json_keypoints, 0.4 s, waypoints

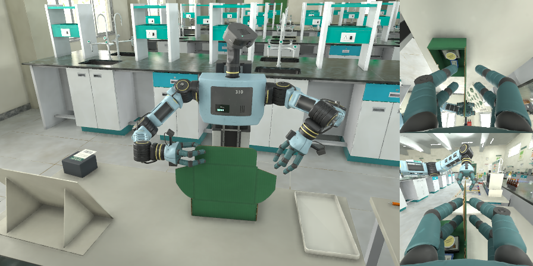R 550 -84 277, 1 100 0, 100 -1 0, 8, tips 19 -12 131, 19 13 131, -19 13 131, -19 -14 131. L 554 193 257, -1 -50 -87, 100 -1 0, 30, tips 18 23 131, 19 -23 131, -19 -23 131, -19 23 131. Base. Camera 1485 40 771, -91 -13 -40, -14 99 -1
{"right": {"points": [549.3, -204.4, 276.5, 536.0, -84.3, 276.5, 564.5, -84.6, 276.6], "thumb": [18.6, -12.0, 131.3], "index": [18.6, 12.7, 131.3], "middle": [-18.6, 12.6, 131.2], "ring": [-18.6, -14.4, 130.8]}, "left": {"points": [554.6, 253.1, 360.9, 578.6, 193.0, 256.8, 528.8, 193.6, 256.9], "thumb": [18.3, 22.9, 131.3], "index": [18.6, -23.0, 131.0], "middle": [-18.6, -23.0, 130.9], "ring": [-18.6, 22.9, 131.0]}, "base": [0.0, 0.0, 0.000]}

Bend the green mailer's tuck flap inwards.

{"right": {"points": [549.2, -203.6, 276.9, 540.3, -83.6, 276.9, 560.3, -83.7, 277.0], "thumb": [18.6, -4.5, 131.3], "index": [18.6, 4.9, 131.3], "middle": [-18.6, 4.9, 131.2], "ring": [-18.6, -8.2, 130.8]}, "left": {"points": [554.8, 253.2, 360.8, 578.8, 193.2, 256.6, 529.0, 193.7, 256.8], "thumb": [18.3, 23.1, 131.8], "index": [18.6, -22.7, 131.4], "middle": [-18.6, -23.5, 131.4], "ring": [-18.6, 23.4, 131.5]}}
